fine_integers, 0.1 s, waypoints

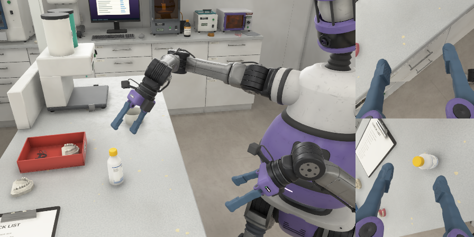R 489 -516 214, 50 -29 -81, -83 10 -55, 70. L 490 -115 144, 23 -71 -67, -95 -30 -1, 90. Camera 1070 109 687, -72 -51 -47, -58 81 0
48918,-51629,21391,-17850,21614,-8461,7012,48956,-11515,14380,20105,-14848,9039,8988

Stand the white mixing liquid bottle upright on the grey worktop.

done
